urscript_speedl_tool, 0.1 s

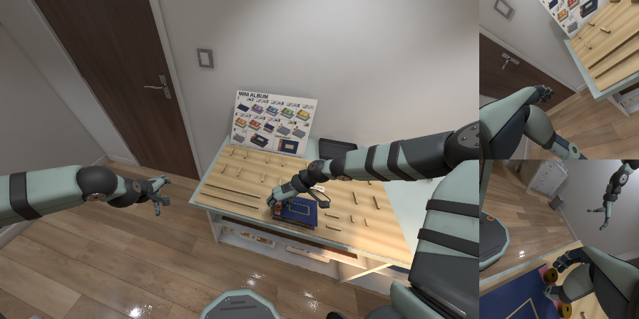R 147 544 297, 0 100 0, -100 0 -7, 33, tips 12 17 104, 20 62 105, 5 63 105, -9 34 55. L -270 500 307, -1 100 -1, 7 -1 -100, 81, tips 13 25 94, 18 -104 95, 4 -105 96, -11 -105 93. Base. Camera 617, 0 71 71, 100 0 0

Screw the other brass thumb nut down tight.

speedl(in_tool([0.003, 0.004, 0.003, 0.01, -0.01, -2.07]), a=5) # right
rq_move(151) # right
set_thumb([0.000, 0.000, 0.000]) # right
set_index([0.000, 0.000, 0.000]) # right
set_middle([0.000, 0.000, 0.000]) # right
set_ring([0.000, 0.000, 0.000]) # right
speedl(in_tool([0.000, 0.000, 0.000, 0.00, 0.00, 0.00]), a=5) # left
rq_move(0) # left
set_thumb([0.000, 0.000, 0.000]) # left
set_index([0.000, 0.000, 0.000]) # left
set_middle([0.000, 0.000, 0.000]) # left
set_ring([0.000, 0.000, 0.000]) # left
set_base([0.000, 0.000, 0.00])
